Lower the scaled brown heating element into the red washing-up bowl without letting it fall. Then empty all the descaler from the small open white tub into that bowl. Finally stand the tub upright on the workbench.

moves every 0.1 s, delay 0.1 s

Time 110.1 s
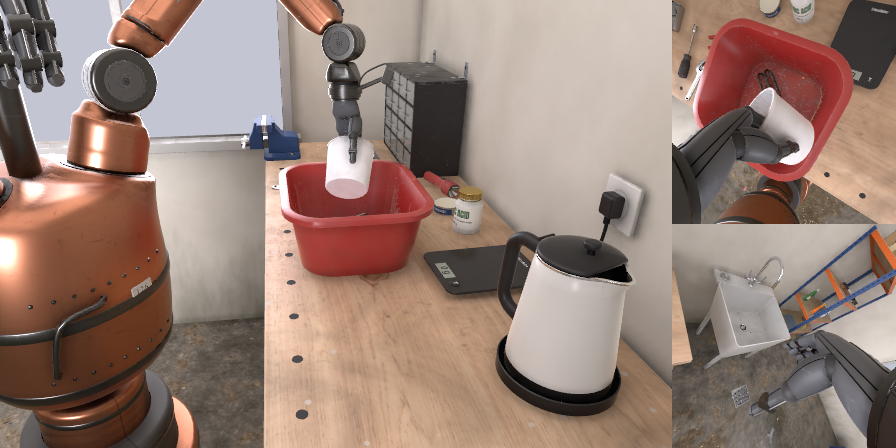C526 R440516352500600500562500421080t513490603i518589604m503590605r489590602e349463392 L505578486494579439488439422000t515464604i518454606m505456604r490452601e445480514

L499490487519501498500
L501494478518503497500e510501485
R500500500 L502498467516507495500e516506484
L502503457514511494500
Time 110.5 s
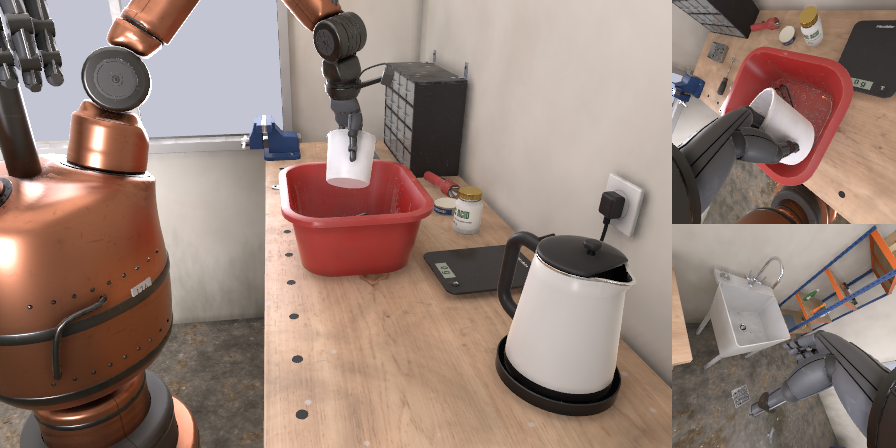C526 R440516352500600500562500421080t513490603i518589604m503590605r489590602e349463392 L506576477496593463480463409000t515464604i518454606m505456604r490452601e449479506

L502507450512513494500
L502509446510514494500
L503510445509515494500
L503511445508515495500
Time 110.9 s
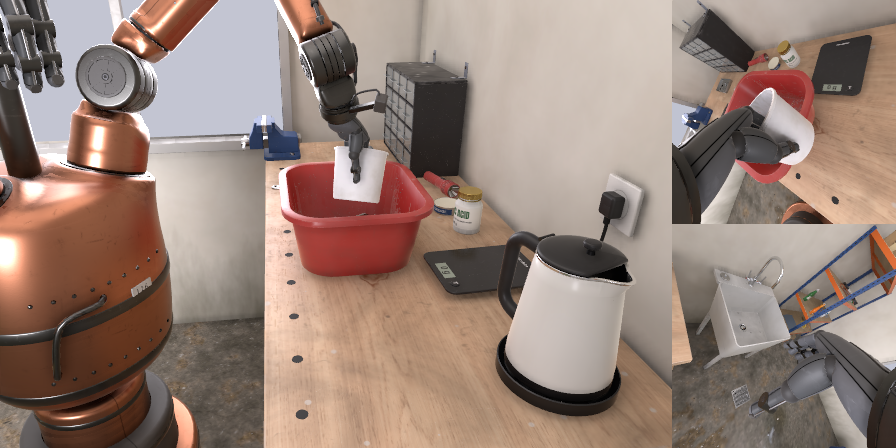C526 R440516352500600500562500421080t513490603i518589604m503590605r489590602e349463392 L507580455498598480458481411000t515464604i518454606m505456604r490452601e460486493

L502512445508515495500e522523463
L502511445508516494500e518524461
L502511446508516494500
L502511446508516494500
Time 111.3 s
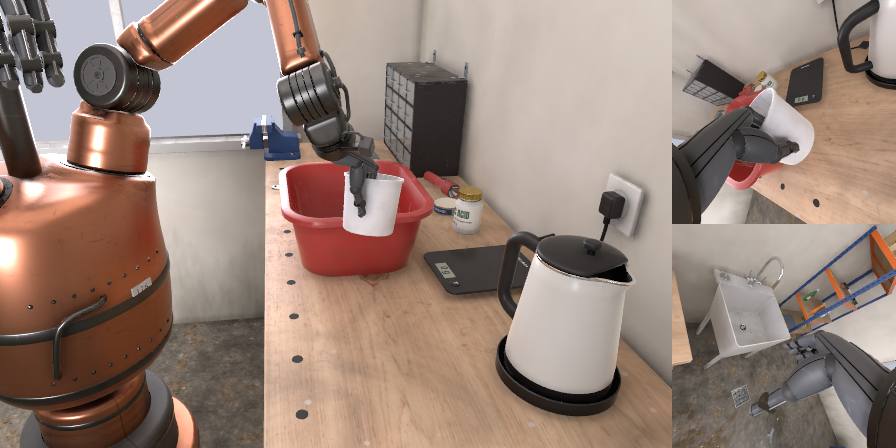C526 R440516352500600500562500421080t513490603i518589604m503590605r489590602e349463392 L509585431503600492437496423000t515464604i518454606m505456604r490452601e468496475

L502511446508516494500
L502512446508516494500
L502514446507515495500
L502517447507515495500e496531457
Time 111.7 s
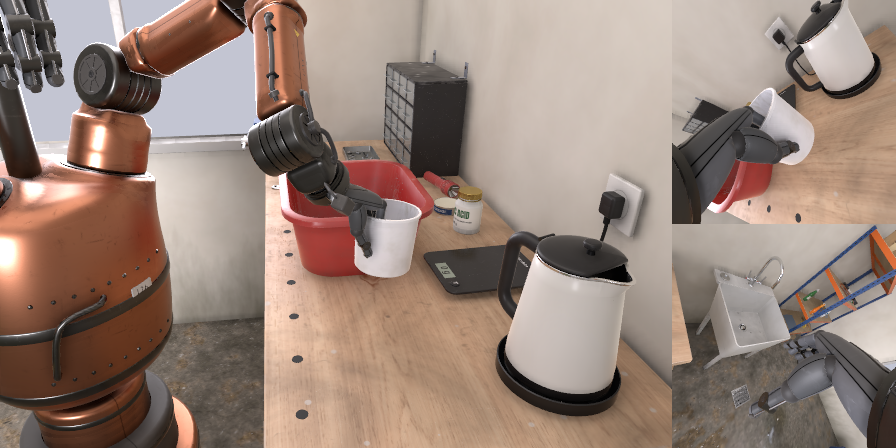C526 R440516352500600500562500421080t513490603i518589604m503590605r489590602e349463392 L510591407510599503420510441000t515464604i518454606m505456604r490452601e469507455

L502520450506515495500
L502525452505514495500
L502530456504514496500
L501536464503512498500
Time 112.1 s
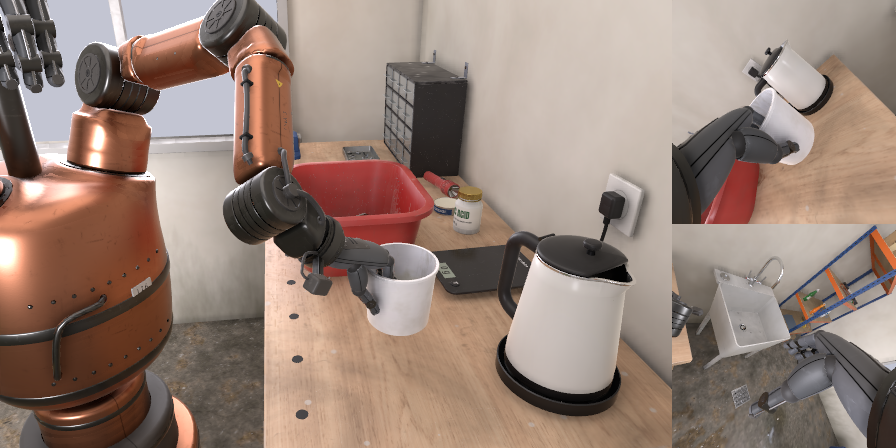C526 R440516352500600500562500421080t513490603i518589604m503590605r489590602e349463392 L512602386518598508410520461000t515464604i518454606m505456604r490452601e465522437

L502540473501510499500
L502539480500508499500
L501536486499506499500
L500532491499504500500
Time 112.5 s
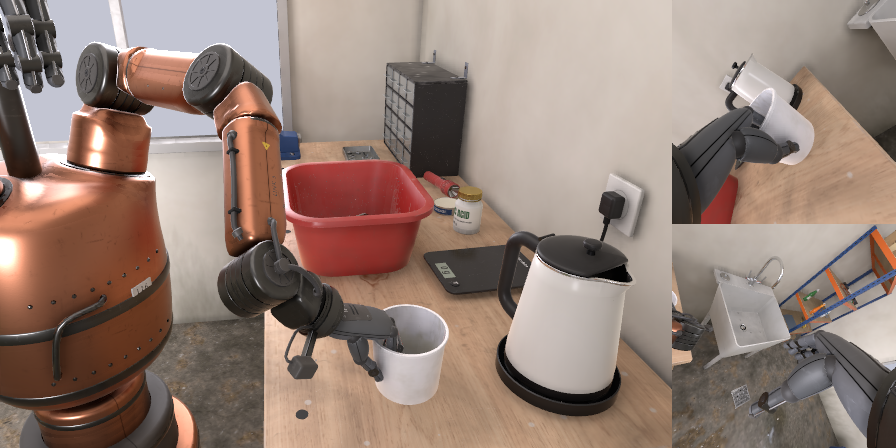C526 R440516352500600500562500421080t513490603i518589604m503590605r489590602e349463392 L512619376520598507406522472000t515464604i518454606m505456604r490452601e460538429

L500527494e495526497
L500522497500501500500
L500517500
L500511500
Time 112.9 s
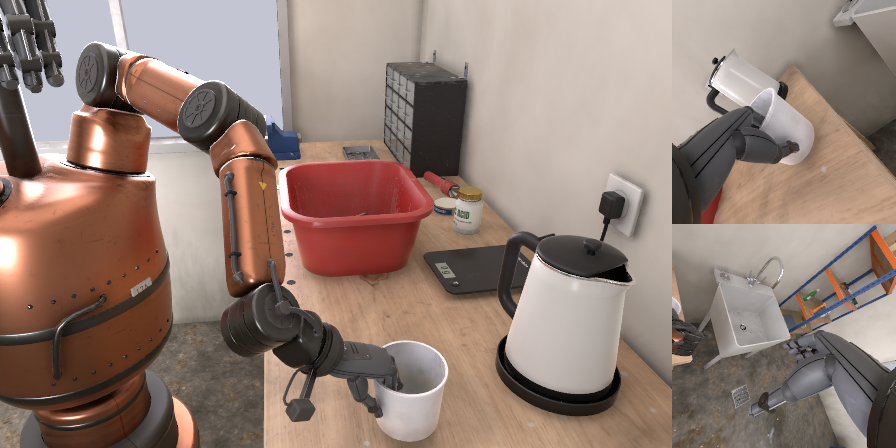C526 R440516352500600500562500421080t513490603i518589604m503590605r489590602e349462392 L512629374520598507406521474000t515464604i518454606m505456604r490452601e458548427

L500507500
hold
hold
hold
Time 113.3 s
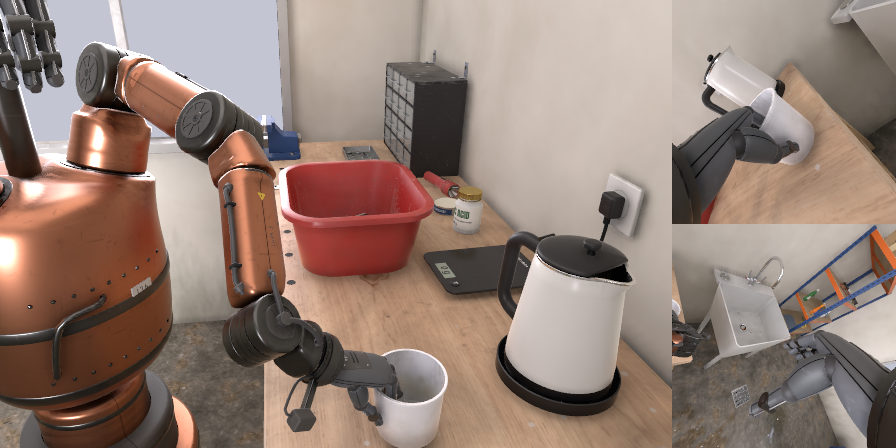C526 R440516352500600500562500421080t513490603i518589604m503590605r489590602e349462392 L513631374520598507406521474000t515464604i518454606m505456604r490452601e457549427

hold
hold
hold
hold
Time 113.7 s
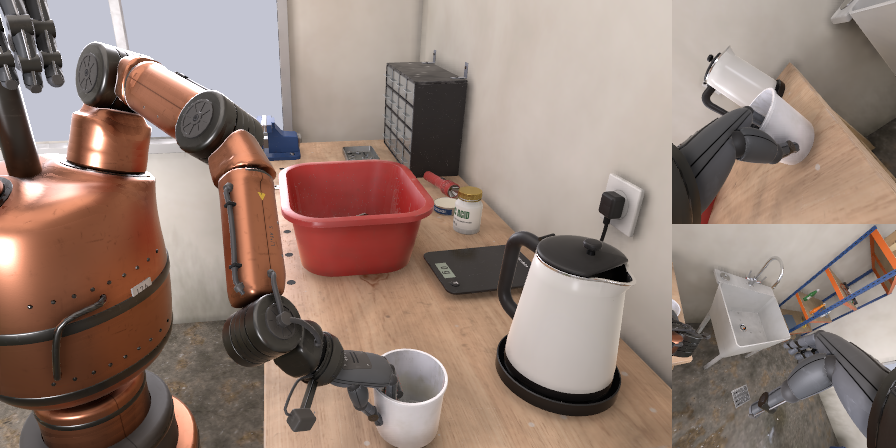C526 R440516352500600500562500421080t513490603i518589604m503590605r489590602e349462392 L512631374520598507406521474000t515464604i518454606m505456604r490452601e457549427

L500500500
L500501500
L499502500
L500503501
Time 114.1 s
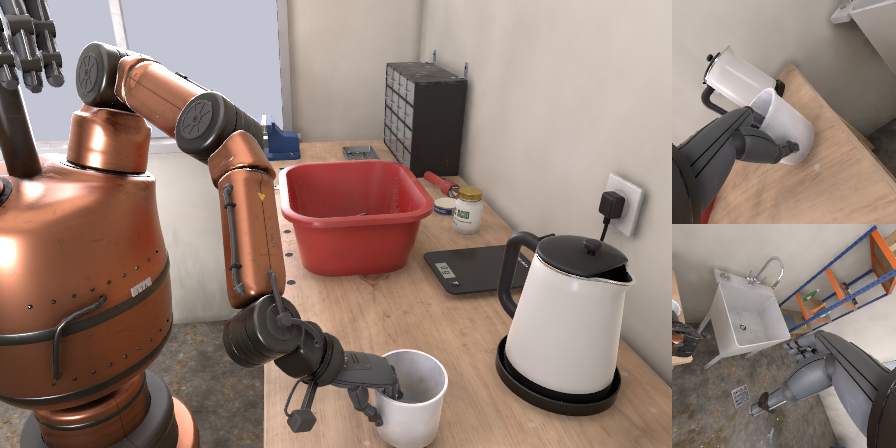C526 R440516352500600500562500421080t513490603i518589604m503590605r489590602e349462392 L512631374520598507406521474000t515464604i518454606m505456604r490452601e457550427

L500503501
L500499500
L500499500
hold
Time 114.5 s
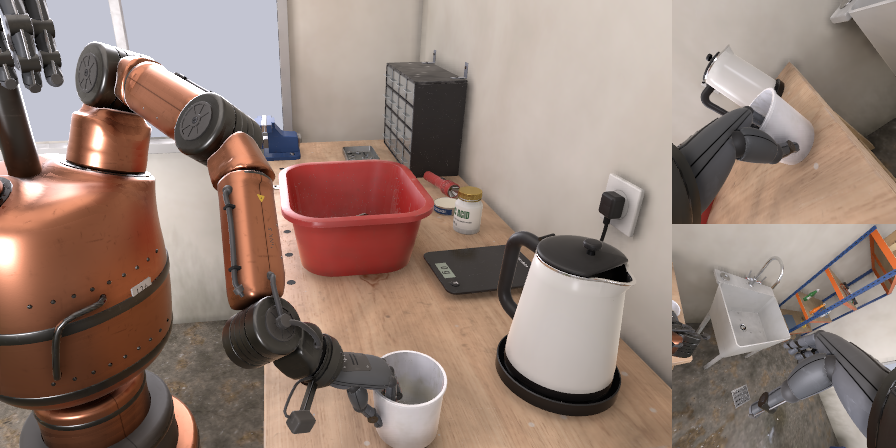C526 R440516352500600500562500421080t513490603i518589604m503590605r489590602e349462392 L512632374520598507406521474000t515464604i518454606m505456604r490452601e457550427

hold
hold
hold
hold
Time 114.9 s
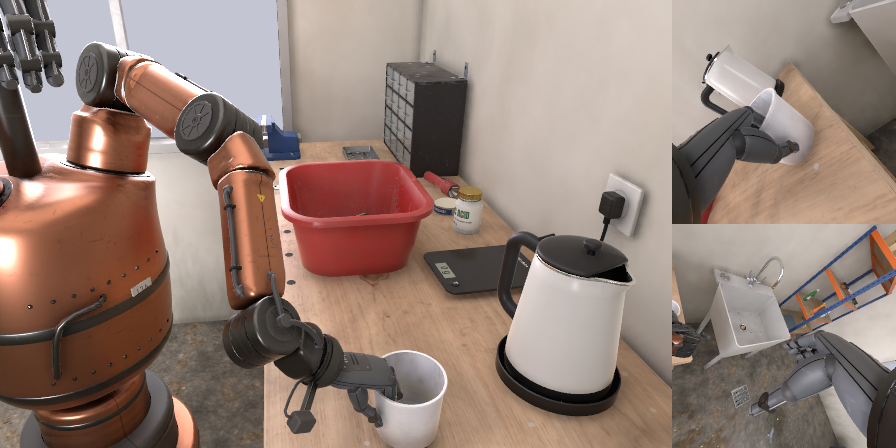C526 R440516352500600500562500421080t513490603i518589604m503590605r489590602e349462392 L512632374520598507406521474000t515464604i518454606m505456604r490452601e457550427

hold
hold
Lt501477488i498516493m499506497r500501500
Lt500494498i499504499m500501499
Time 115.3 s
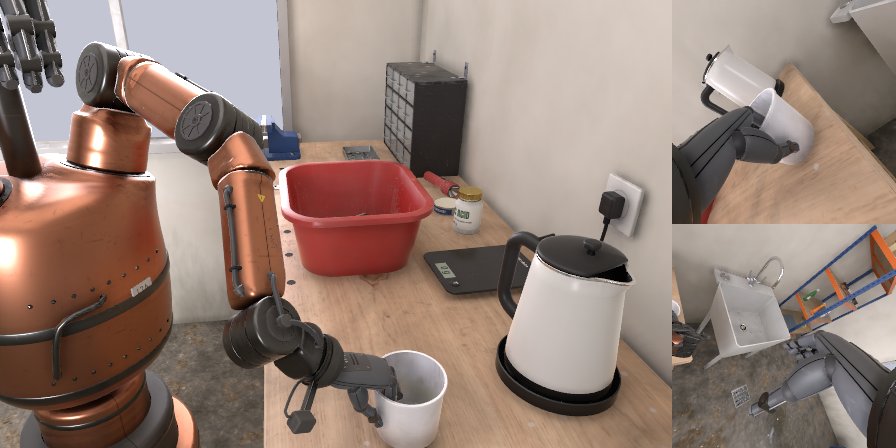C526 R440516352500600500562500421080t513490603i518589604m503590605r489590602e349462392 L512632374520598507406521474000t515464604i518454607m504456604r490452601e457550427

Lt500501500i500498500m501498500r500498500
Lt500503500i500496500m501497500r500496500
Lt500507500i500493499m501494500r500493500
Lt498520499i500481498m500481501r500486501
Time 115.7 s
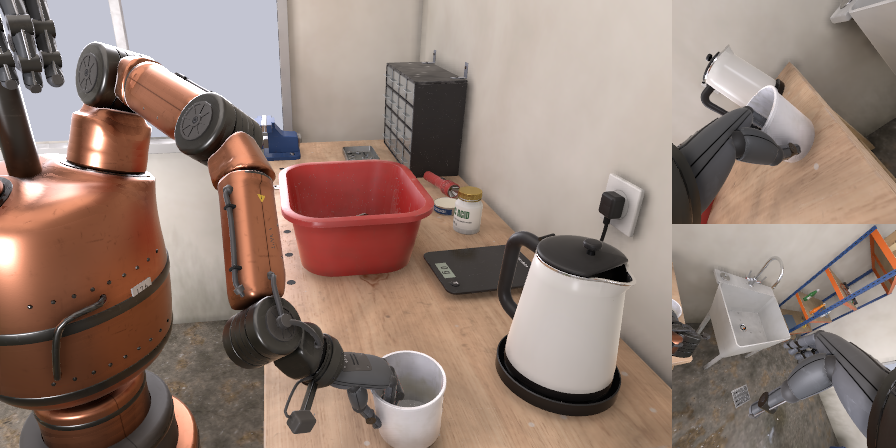C526 R440516352500600500562500421080t513490603i518589604m503590605r489590602e349462392 L513632374520598507406521474004t515468605i518451607m505452604r490448601e457550427

Lt498530499i501470496m499471501r500472501
Lt498535499i500468499m499466501r500471502
Lt499527499i500475499m499476500r500480500
Lm499486499r500489499
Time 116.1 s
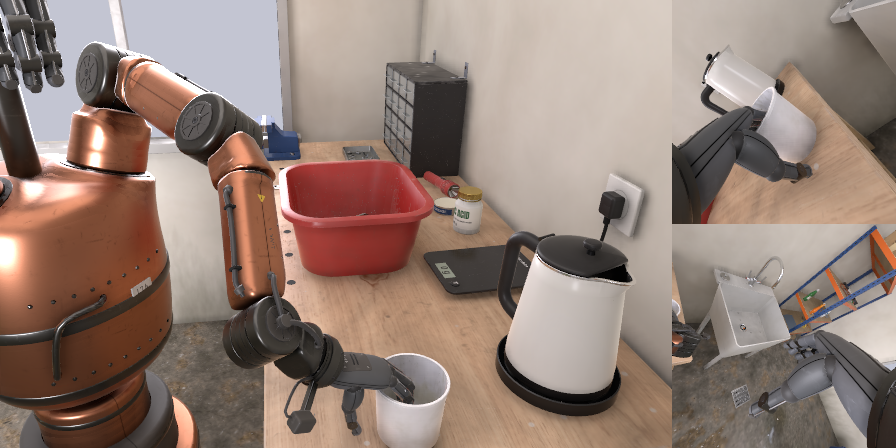C526 R440516352500600500562500421080t513490603i518589604m503590605r489590602e349462392 L512632374520598507406521474077t513505605i518414605m505416606r490417603e457550427

Lr500493499
hold
hold
hold
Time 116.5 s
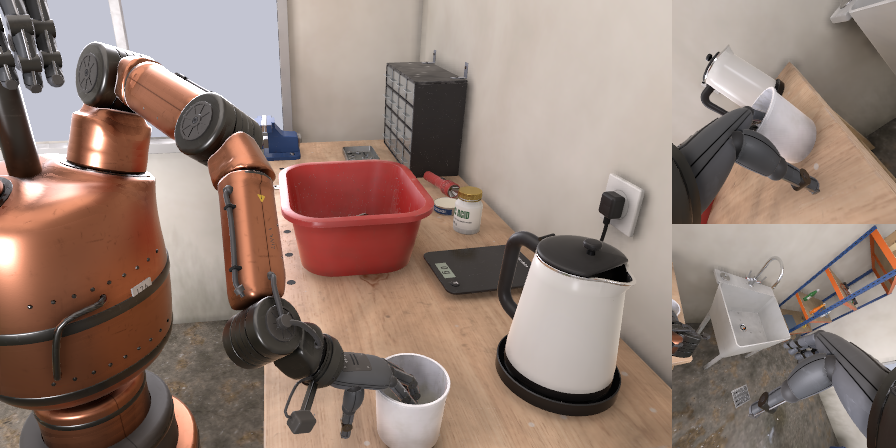C526 R440516352500600500562500421080t513490603i518589604m503590605r489590602e349462392 L512632374520598507406521474081t513510603i518412605m504411605r490410602e457550427

hold
hold
hold
hold
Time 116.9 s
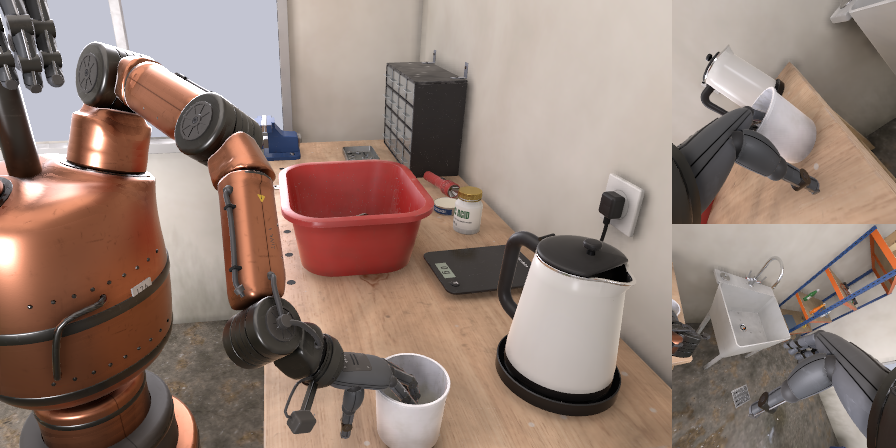C526 R440516352500600500562500421080t513490603i518589604m503590605r489590602e349462392 L512632374520598507406521474081t513510603i518412605m504411605r490410602e457550427

hold
L500498500
L499496500
L499494500
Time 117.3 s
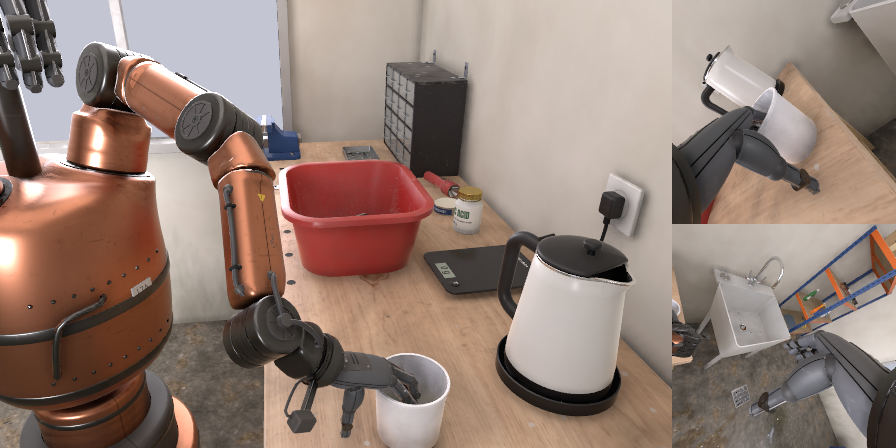C526 R440516352500600500562500421080t513490603i518589604m503590605r489590602e349462392 L512631374520598507406521474081t513510603i518412605m504411605r490410602e457549427

L499493500
L499490500
L498486500
L497481500
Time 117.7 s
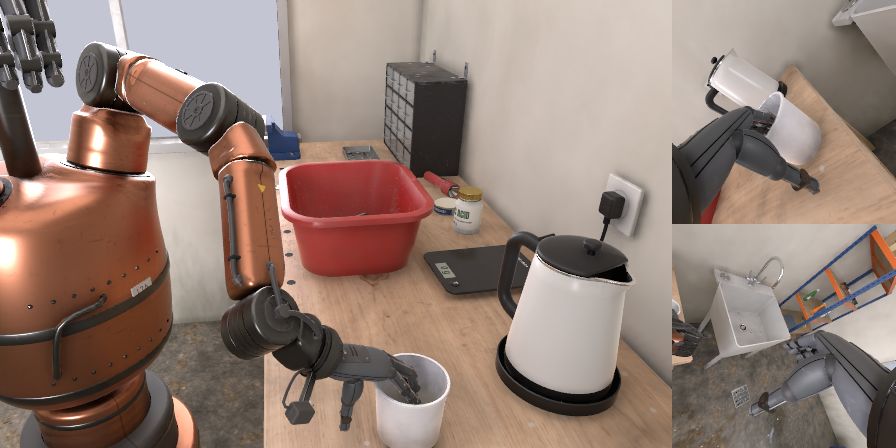C526 R440516352500600500562500421080t513490603i518589604m503590605r489590602e349462392 L512627374520598507406521474081t513510603i518412605m504411605r490410602e458545427

L497474499
L497465498
L496458499
L495455499
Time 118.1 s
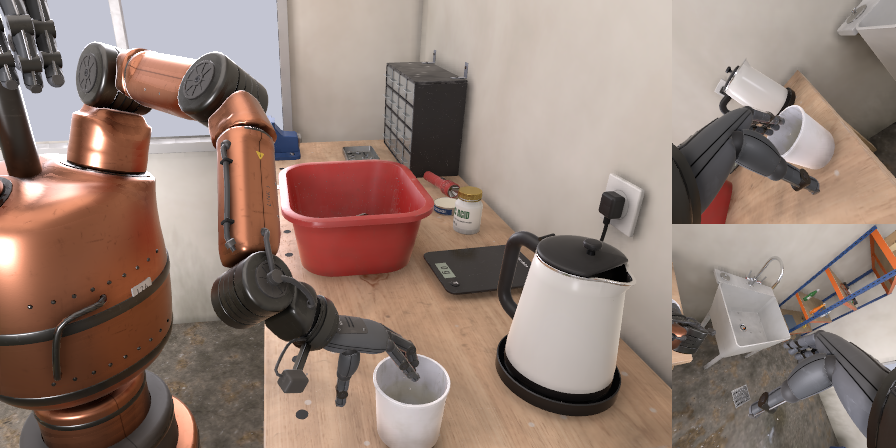C526 R440516352500600500562500421080t513490603i518589604m503590605r489590602e349462392 L511612374521598507406522474081t513510603i518412605m504411605r490410602e460533429

L495456499e502470509
L496461499e501475509
L497468500500500500500e500480507
L497478499
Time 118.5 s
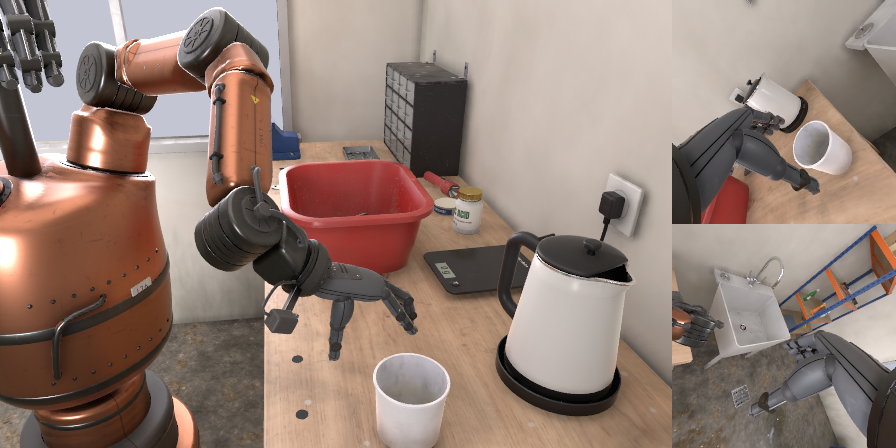C526 R440516352500600500562500421080t513490603i518589604m503590605r489590602e349463392 L509595373521598506406521474081t513510603i518412605m504411605r490410602e460522432

L498487500
hold
L500499500
hold
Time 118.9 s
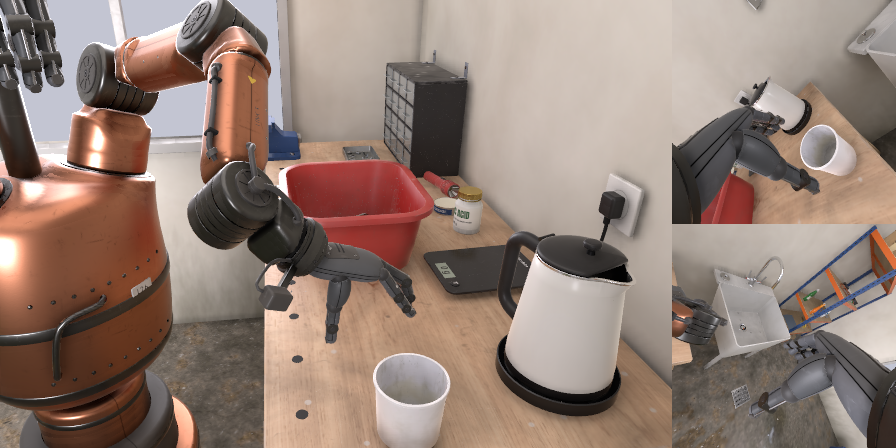C526 R440516352500600500562500421080t513490603i518589604m503590605r489590602e349463392 L508592373520598507406521474081t513510603i518412605m504411605r490410602e460520433

hold
hold
hold
hold
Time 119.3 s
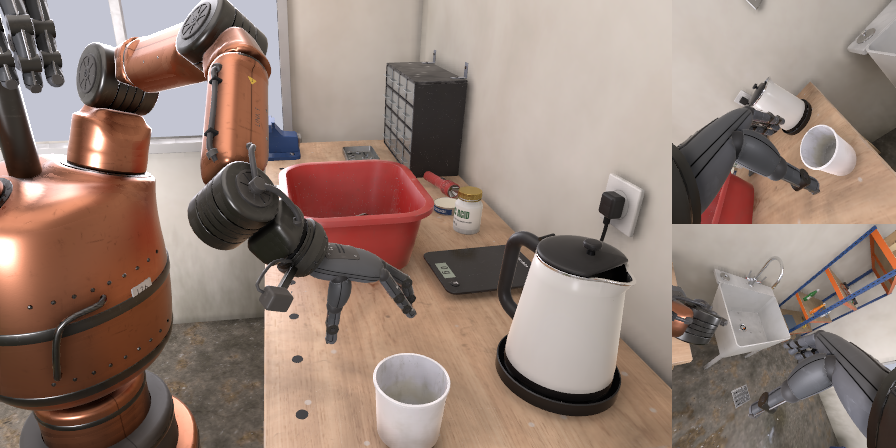C526 R440516352500600500562500421080t513490603i518589604m503590605r489590602e349463392 L508592373520598507406521474081t513510603i518412605m504411605r490410602e460520433

hold
hold
hold
hold
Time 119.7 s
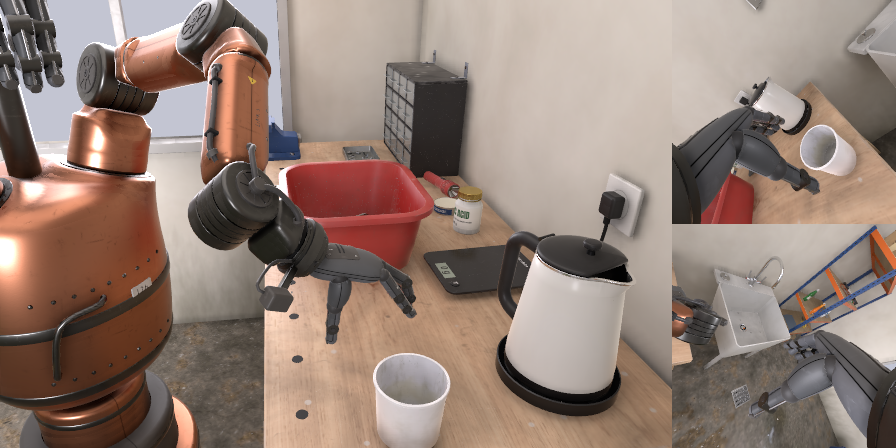C526 R440516352500600500562500421080t513490603i518589604m503590605r489590602e349463392 L508592373520598507406521474081t513510603i518412605m504411605r490410602e460520433

hold
hold
hold
hold
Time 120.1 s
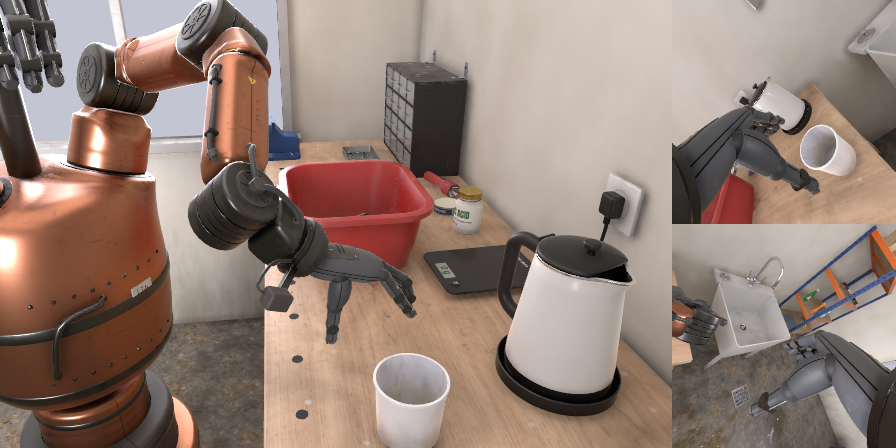C526 R440516352500600500562500421080t513490603i518589604m503590605r489590602e349463392 L508592373520598507406521474081t513510603i518412605m504411605r490410602e460520433

hold
hold
hold
hold
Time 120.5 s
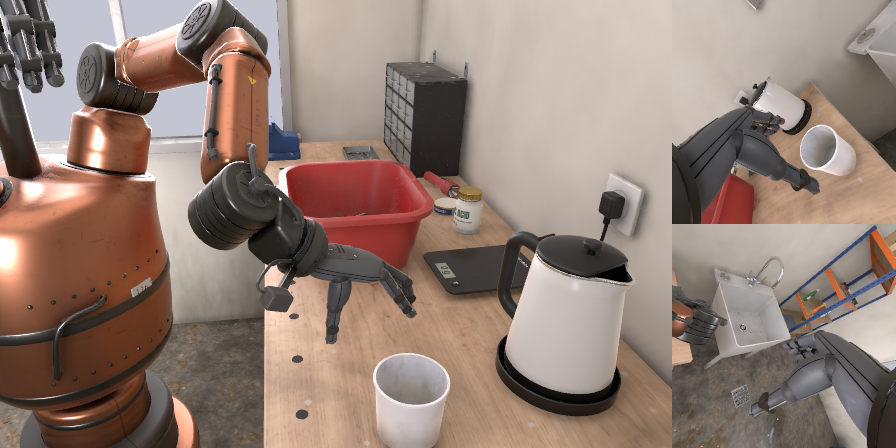C526 R440516352500600500562500421080t513490603i518589604m503590605r489590602e349463392 L508592373520598507406521474081t513510603i518412605m504411605r490410602e460520433

hold
hold
hold
hold
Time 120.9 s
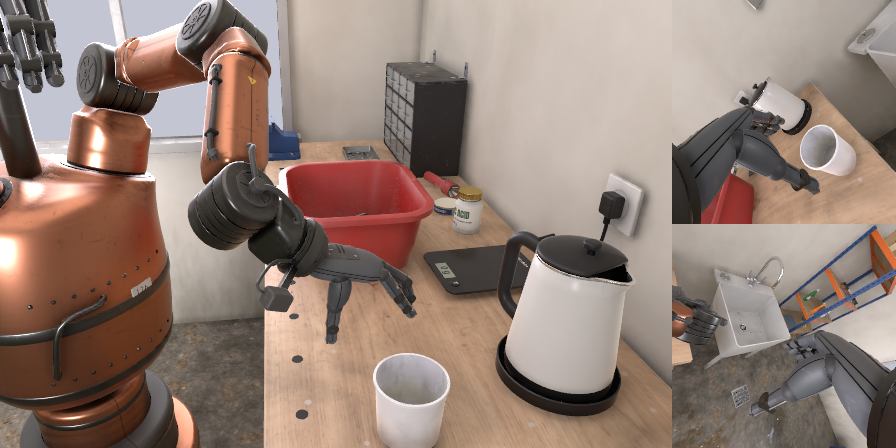C526 R440516352500600500562500421080t513490603i518589604m503590605r489590602e349463392 L508592373520598507406521474081t513510603i518412605m504411605r490410602e460520433

hold
hold
hold
hold
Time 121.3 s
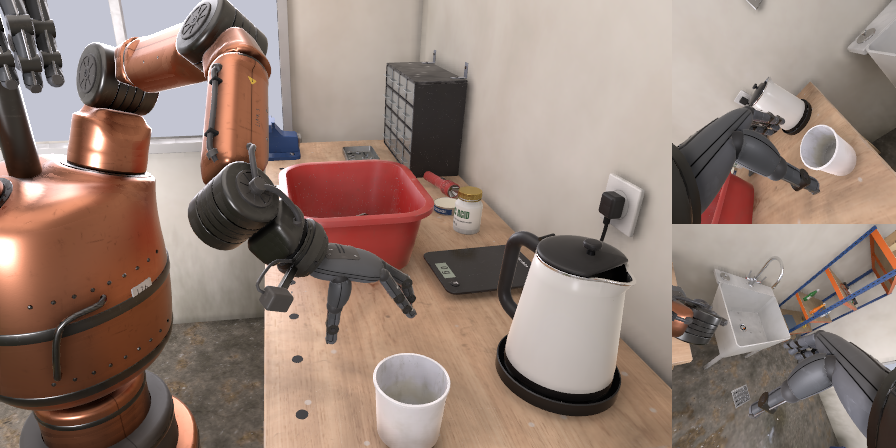C526 R440516352500600500562500421080t513490603i518589604m503590605r489590602e349463392 L508592373520598507406521474081t513510603i518412605m504411605r490410602e460520433

hold
hold
hold
hold
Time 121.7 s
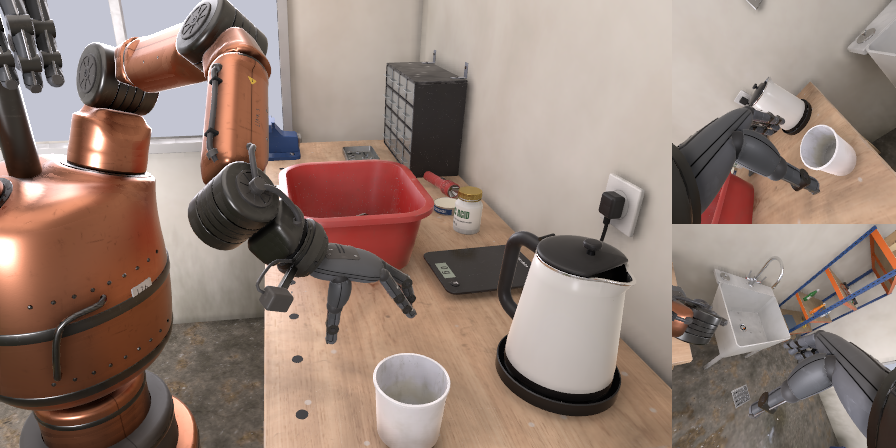C526 R440516352500600500562500421080t513490603i518589604m503590605r489590602e349463392 L508592373520598507406521474081t513510603i518412605m504411605r490410602e460520433

hold
hold
hold
hold
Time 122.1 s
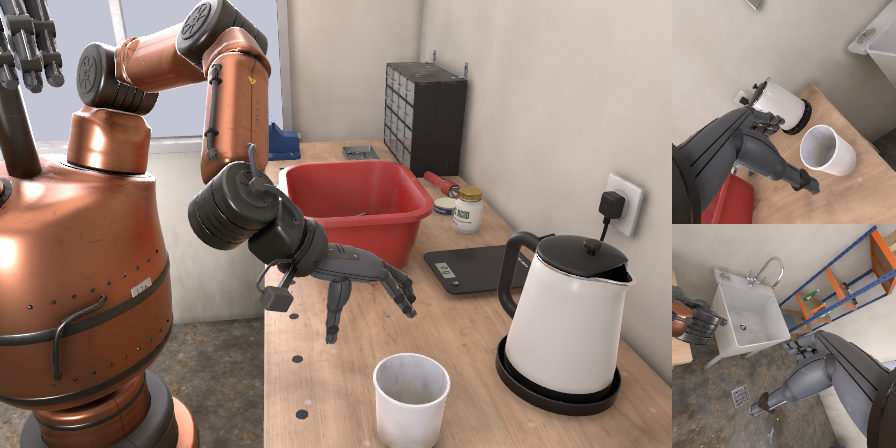C526 R440516352500600500562500421080t513490603i518589604m503590605r489590602e349463392 L508592373520598507406521474081t513510603i518412605m504411605r490410602e460520433

hold
hold
hold
hold
